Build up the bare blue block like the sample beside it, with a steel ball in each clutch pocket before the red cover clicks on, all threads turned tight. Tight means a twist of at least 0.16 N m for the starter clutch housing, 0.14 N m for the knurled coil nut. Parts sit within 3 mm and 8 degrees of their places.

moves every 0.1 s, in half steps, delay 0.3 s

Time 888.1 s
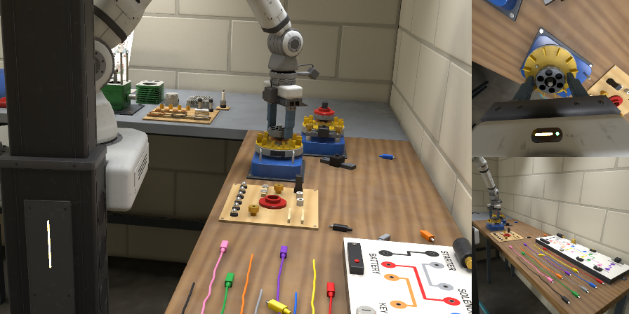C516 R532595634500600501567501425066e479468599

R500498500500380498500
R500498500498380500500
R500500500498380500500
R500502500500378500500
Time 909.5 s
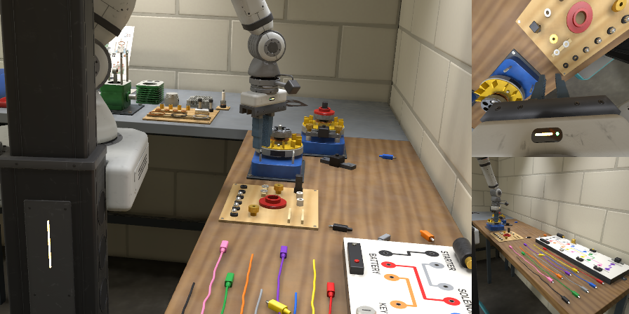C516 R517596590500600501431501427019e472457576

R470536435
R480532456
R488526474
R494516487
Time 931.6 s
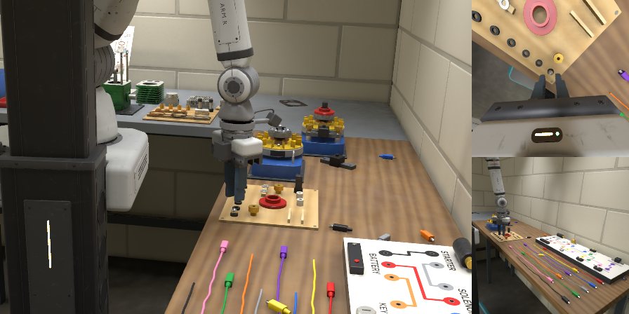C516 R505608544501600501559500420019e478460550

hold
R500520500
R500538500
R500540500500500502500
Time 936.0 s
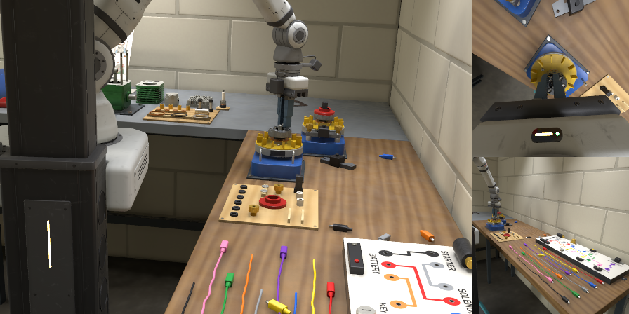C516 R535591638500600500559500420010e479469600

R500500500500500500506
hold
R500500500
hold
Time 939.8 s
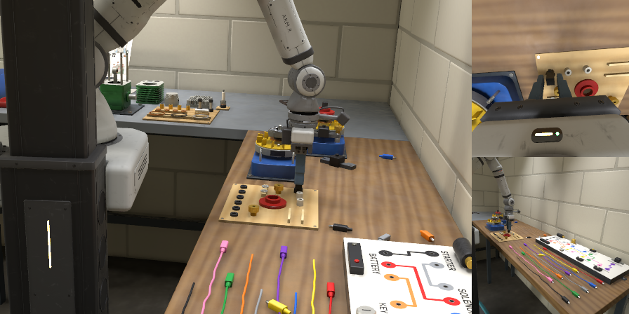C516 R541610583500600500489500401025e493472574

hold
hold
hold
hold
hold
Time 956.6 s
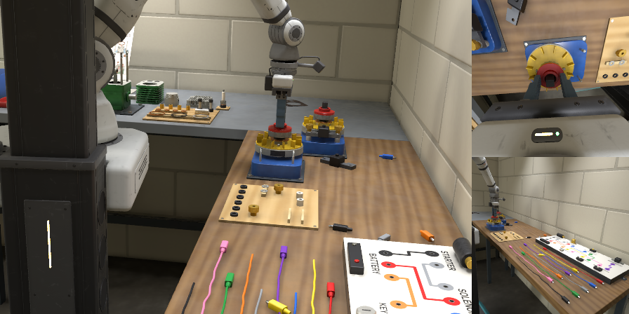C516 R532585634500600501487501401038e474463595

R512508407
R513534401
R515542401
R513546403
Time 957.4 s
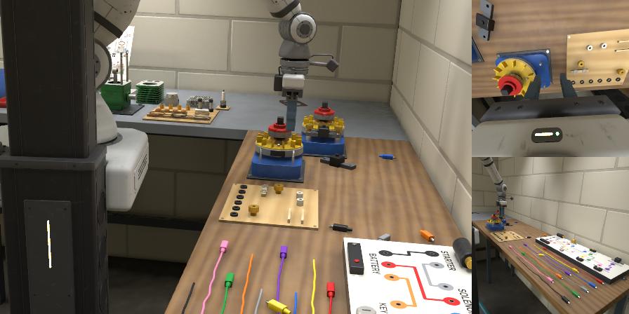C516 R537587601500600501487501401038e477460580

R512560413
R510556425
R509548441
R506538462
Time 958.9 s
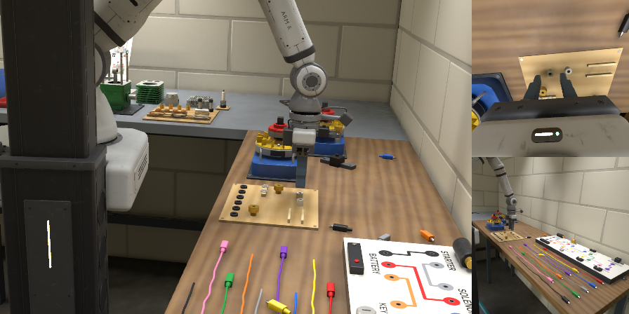C516 R541608573500600500487500401038e492470568

R500530500
R500520500
R500514500
hold
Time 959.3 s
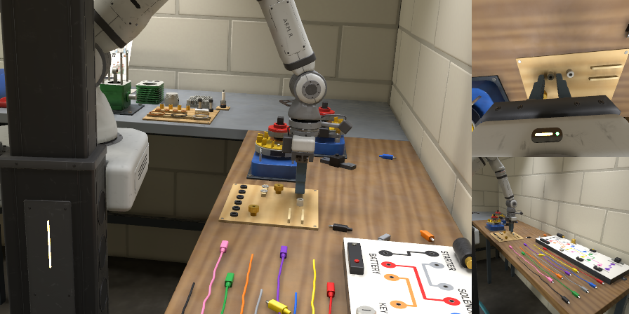C516 R541613574500600500487500401023e495474569

hold
hold
R500500500500500500476
R500500500
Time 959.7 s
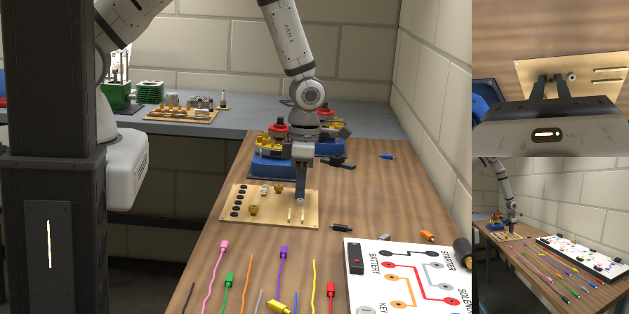C516 R541615574500600500487500401023e497475569

hold
hold
hold
hold
hold
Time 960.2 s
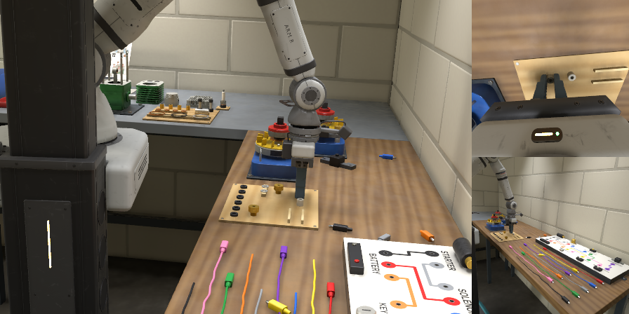C516 R541615574500600500487500401013e497475569

hold
R498474510
R498450524
R498436550
R499440573
R501446587
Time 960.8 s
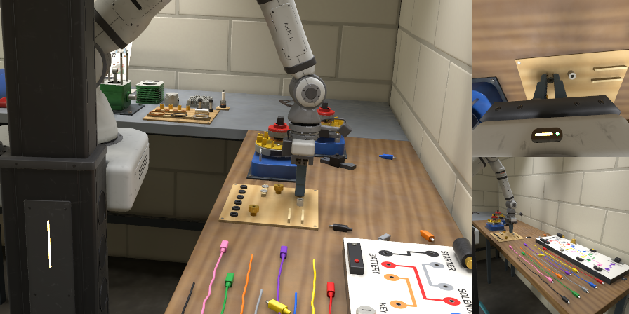C516 R541610576500600500487500401013e493472570

R498450593
R497456595
R499464595
R499476585
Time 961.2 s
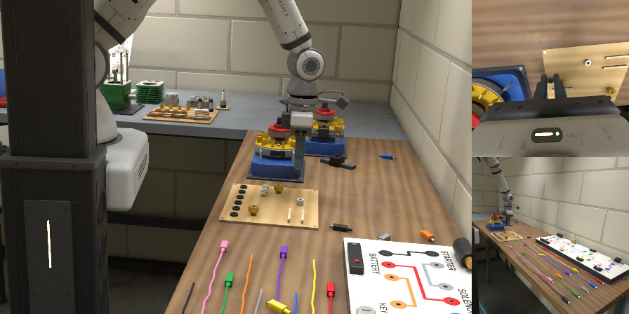C516 R540599591500600500487500401013e486466578

R499488571
R499504546
R500516526
R498514510
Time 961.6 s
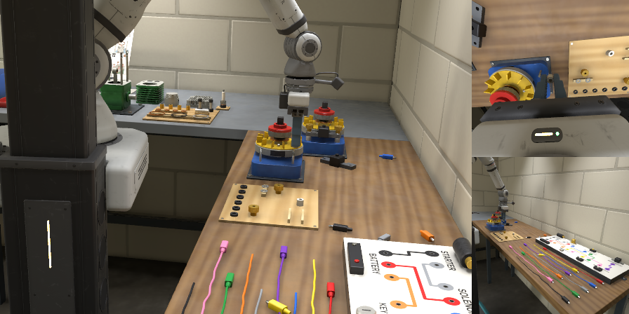C516 R540594609500600500487500401013e483466586

R500506502
hold
hold
hold
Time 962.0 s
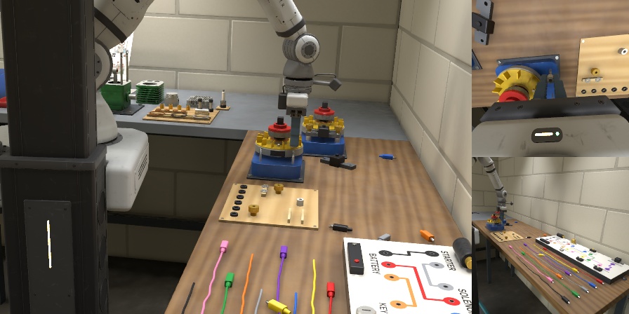C516 R539596612500600501487500401013e484467588

R500502500
R500504500
R500508500
R500510500
R500512500
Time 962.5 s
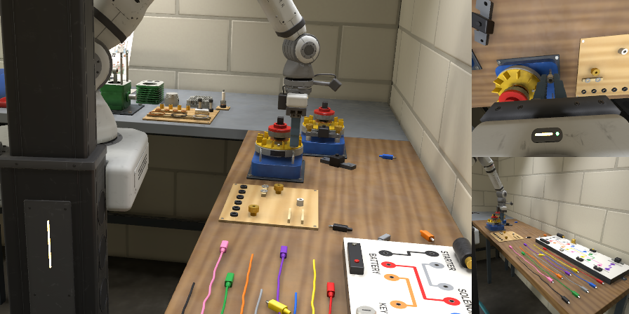C516 R540597612500600501487501401013e484468588

R500512500
R500512500
R498512500
R500512500
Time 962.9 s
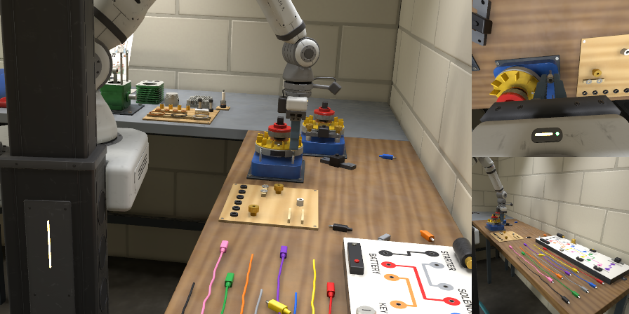C516 R540599612500600501487501401013e485469588

R500512500500500498500
R500512500
R498512500
R500512500
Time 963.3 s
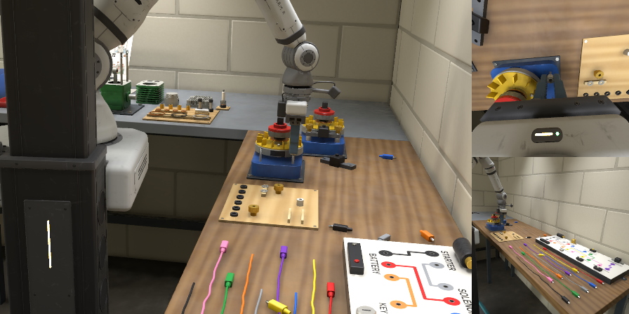C516 R540601612500600501487501401013e486470589

R500512500
R500512500
R500512500
R500512500
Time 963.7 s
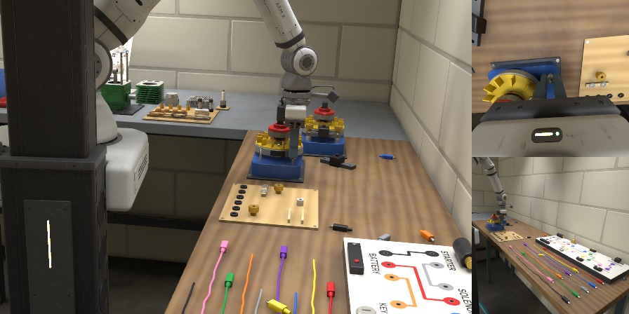C516 R540604612501600501487501401013e488471589

R500512500
R500510500
hold
hold
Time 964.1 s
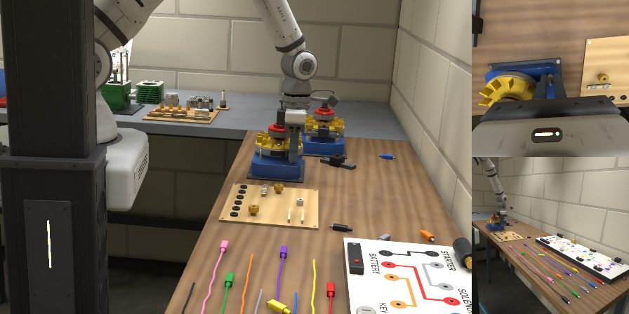C516 R539606612501600501487501401013e489473590

R500500500
hold
hold
hold
R500500500500500500510
R500500500500500500508
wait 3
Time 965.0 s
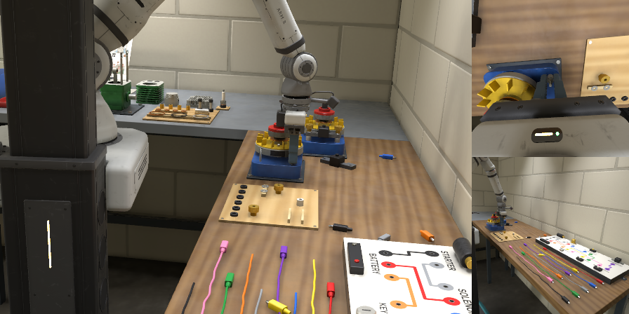C516 R539607612501600501487501401013e489473590

hold
R500472500
R500440498500502500500
R500412490500504500500
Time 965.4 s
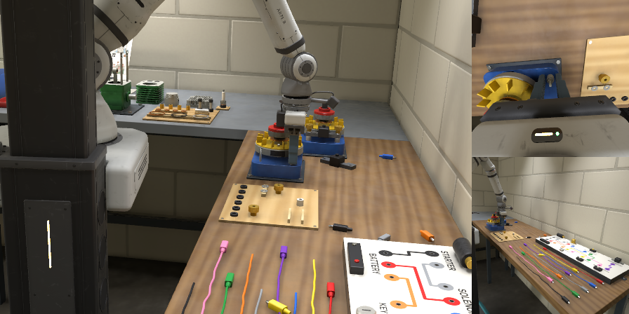C516 R539607612501600501487501401021e489473590

R500408476
R500430447500504502500
R501460417
R500496399500504500500
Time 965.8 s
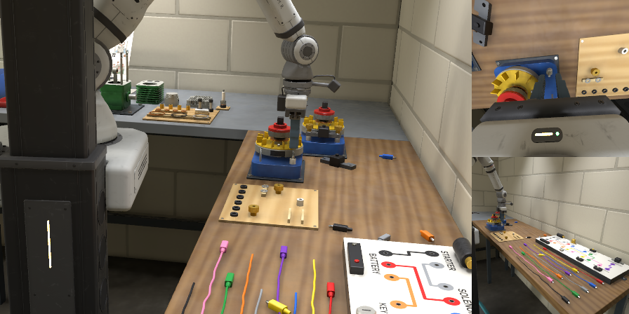C516 R540592610501600501486501401021e481465586

R502518395500504500500
R500536399498504500500
R501544401498504500500
R501552403500504500500
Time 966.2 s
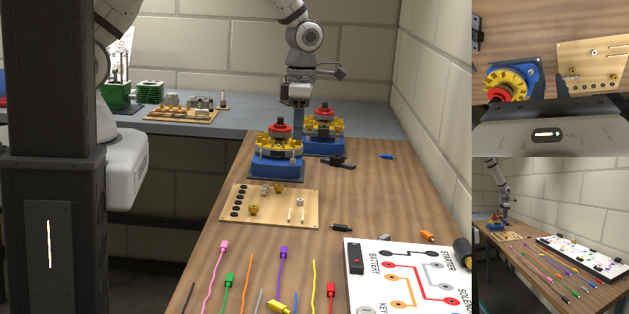C516 R540589592501600501483501401021e479461576

R500554409500504500500
R500554423
R499548441498502500500
R498538459
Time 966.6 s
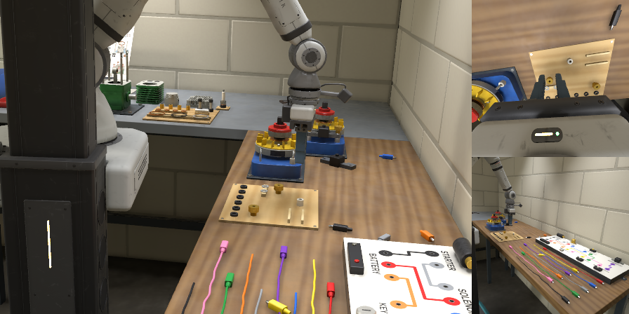C516 R540599572500600501480501402021e486465567

R500530476
R500516490
R500506498
R500500500500502500500
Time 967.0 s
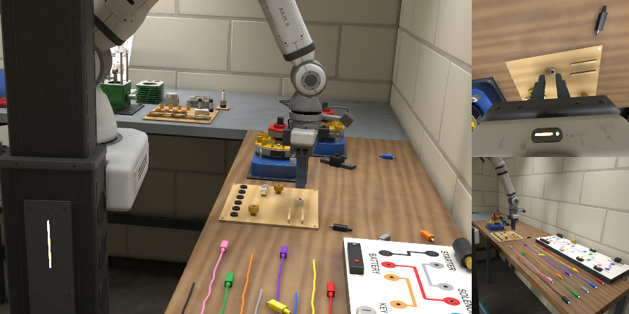C516 R540607563500600501479501402021e491469562

hold
hold
hold
R500520500500500500503
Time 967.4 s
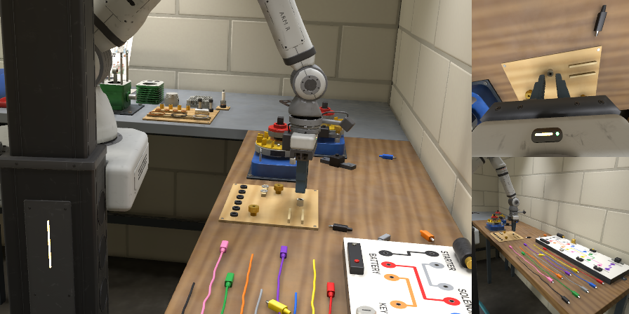C516 R540608563501600500479501402021e492470562

R500538500
R500542500
R502528500
R500512500
hold
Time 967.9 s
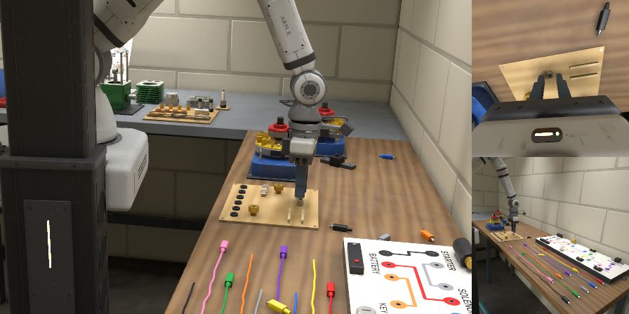C516 R540613563500600500479501402024e495473562

hold
R500500500500500500476
hold
hold
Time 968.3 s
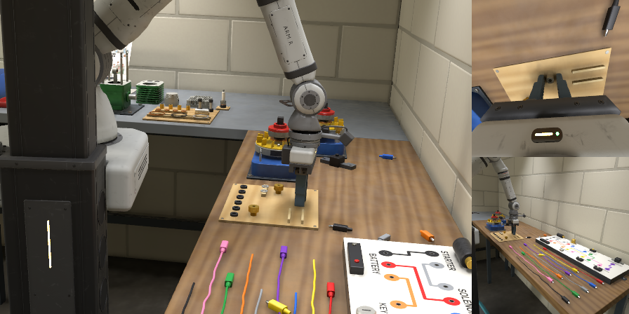C516 R540615563500600500479501402024e496474562

hold
hold
hold
hold
hold
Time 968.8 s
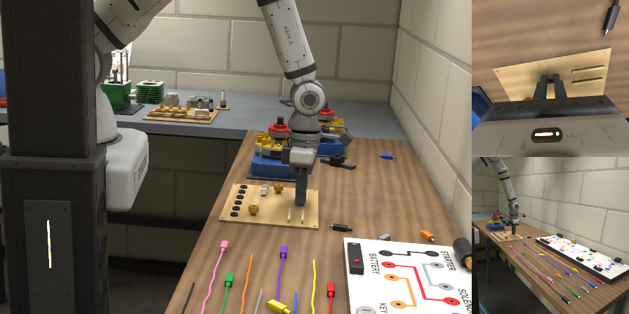C516 R540615563500600500479501402013e497475562

R494476515
R487454534
R476442561
R467448582
R465454594
R463458597
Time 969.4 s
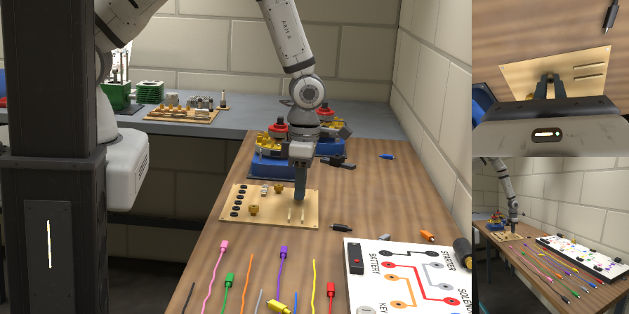C516 R538610567501600500479500402013e491469566

R460462599
R462466599
R460470601
R462474599
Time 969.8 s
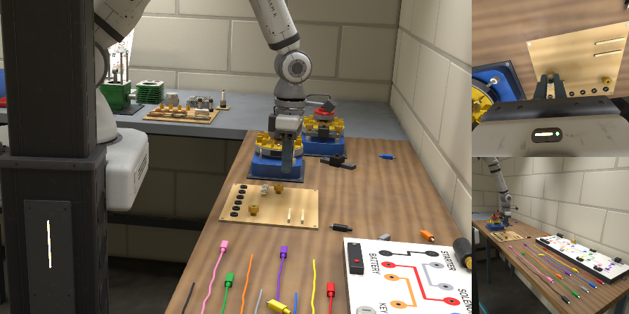C516 R531600586501600500478500402013e481463576

R466482588
R473494573
R480508548
R489516529
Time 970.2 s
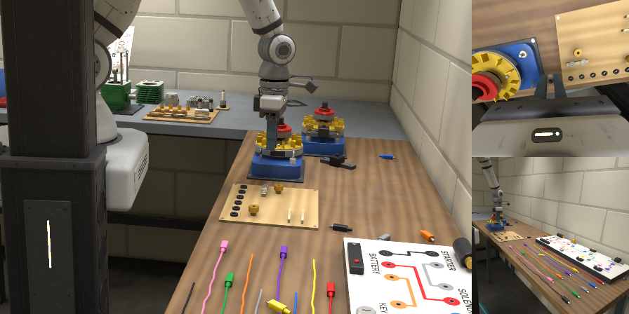C516 R523595605501600500479500402013e474460585

R496514512
hold
hold
hold
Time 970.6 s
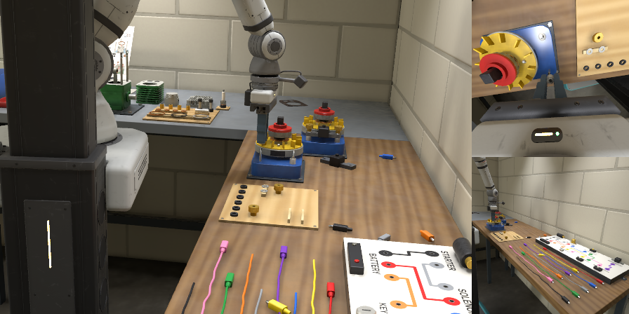C516 R520596614500600500479500402013e474461589

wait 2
R500502500
R500506500
R500508500
R500510500
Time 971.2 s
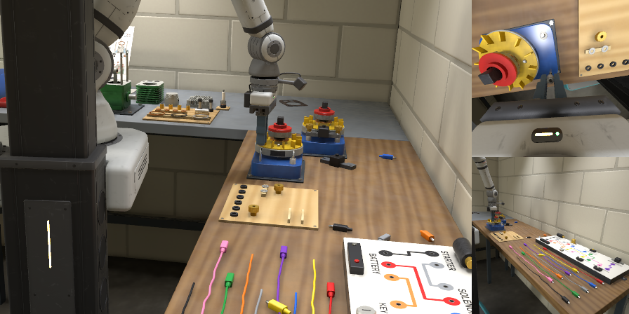C516 R520597614500600501479501402013e474461589

R500512500
R500514500
R500512500
R500512500
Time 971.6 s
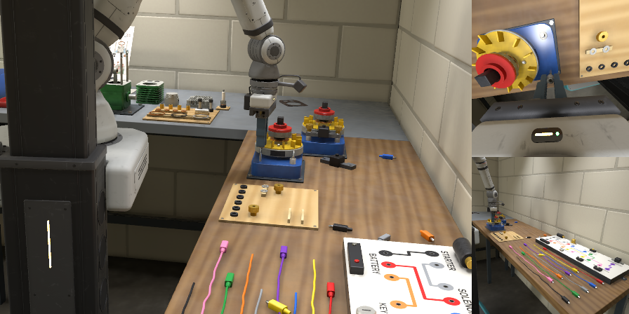C516 R520599614500600501479501402013e475462590

R500512500
R500512500
R500512500
R500512500
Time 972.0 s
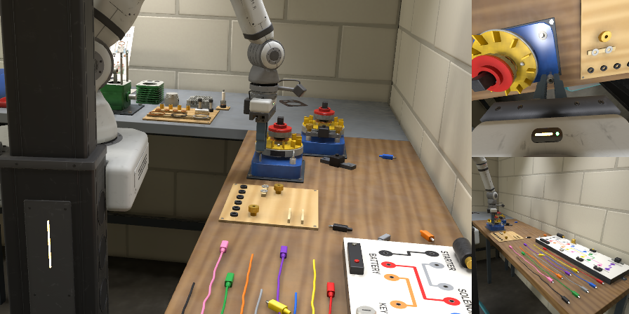C516 R520601614500600501479501402013e477463591

R500512500
R500512500
R500512500
R500512500
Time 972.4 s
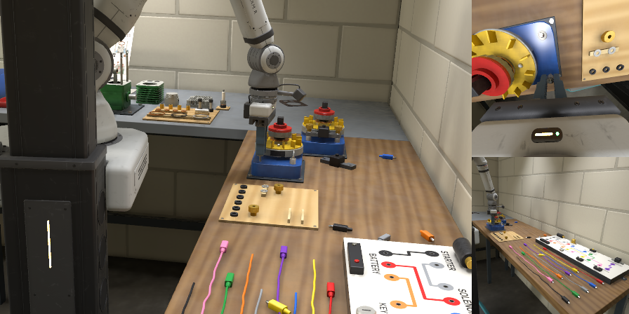C516 R520604615500600501479501402013e478465592

R500512500
R500510500
R500506500
hold
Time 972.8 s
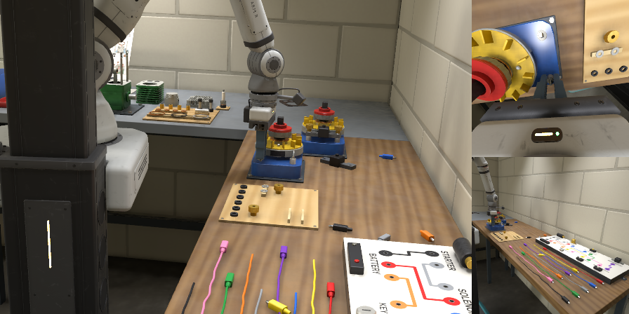C516 R520606614500600501479501402013e480466593

hold
R500502498500500500510
R500502498500500500508
hold
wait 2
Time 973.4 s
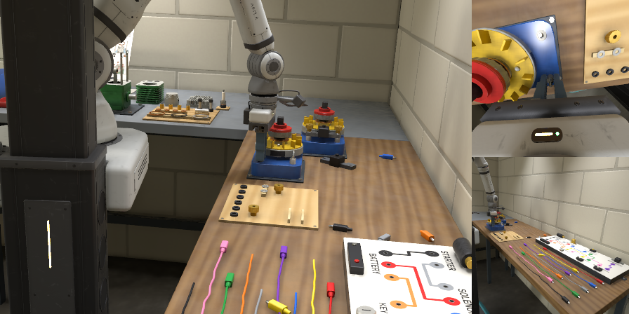C516 R520607614500600501479501402016e481467593

hold
R500470502500492500500
R502440502500482500500
R509414505500472500500
R519410509500466500500
